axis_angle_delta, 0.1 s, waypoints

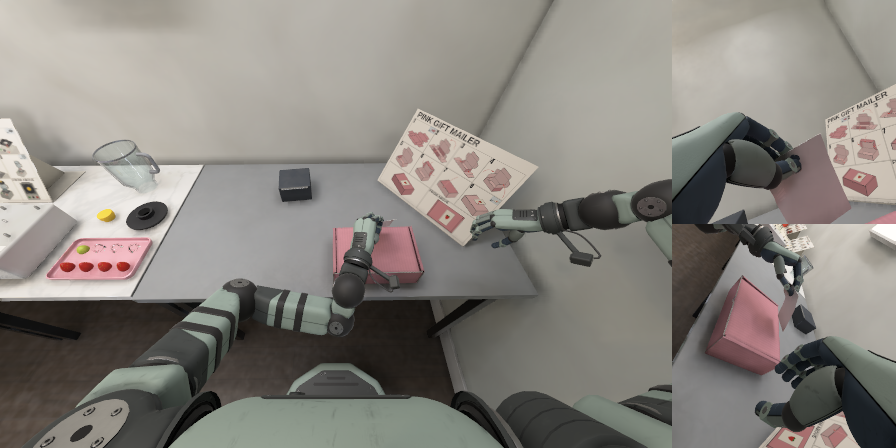R 435 -371 991, 6 12 -99, 45 88 14, 35, tips 13 15 104, 18 63 105, 4 64 105, -10 64 102. L 489 -116 991, 72 -51 -46, -61 -14 -78, 0, tips 13 -37 103, 17 -44 105, 2 -42 105, -10 -37 101. Base. Head 0 52. Camera 129 -3 1451, 61 0 -79, 0 -100 0

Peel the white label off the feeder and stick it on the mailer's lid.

right position: 0.0 0.0 0.0; rotation: 0.45 0.53 -0.72 0.7; gripper: 3.5; thumb: 0.0 0.0 0.0; index: 0.0 0.0 0.0; middle: 0.0 0.0 0.0; ring: 0.0 0.1 0.0
left position: 0.1 0.1 0.0; thumb: 0.0 -2.1 -1.1; index: 0.0 1.6 -0.8; middle: 0.2 0.8 -0.5
base: 0.0 0.0 0.0
head: 0.7 -0.1
